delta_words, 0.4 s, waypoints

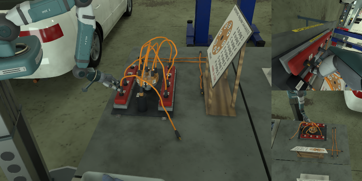R -137 707 1115, 79 52 -31, 24 20 95, 2, tips 19 34 124, 16 58 126, 7 45 63. Base. Camera 1660, -4 55 84, 100 7 0

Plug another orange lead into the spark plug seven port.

R down 4 near 1 tipaway 0 close 2t502533484i507466481m500500500 B500500500
